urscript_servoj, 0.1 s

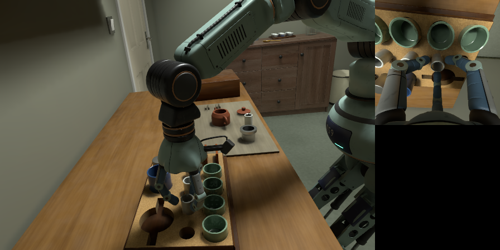R joints -31 55 52 -6 64 -27, 555 348 71, 1 -1 -100, 49 87 0, 36, tips 0 -26 146, 22 13 146, -22 12 146. Torso joints 255. Base. Camera 520 782 437, 3 -91 -41, -99 1 -11
servoj([-0.5482, 0.9646, 0.9145, -0.1006, 1.1245, -0.4772])
rq_move(191)
set_thumb([0.000, -0.026, 0.146])
set_index([0.022, 0.013, 0.146])
set_middle([-0.022, 0.012, 0.146])
set_torso([0.255])
set_base([0.000, 0.000, 0.0000])

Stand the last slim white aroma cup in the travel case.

servoj([-0.5402, 0.8901, 0.9986, -0.0995, 1.1144, -0.4849])
rq_move(187)
set_thumb([0.000, -0.027, 0.146])
set_index([0.023, 0.014, 0.146])
set_middle([-0.023, 0.013, 0.146])
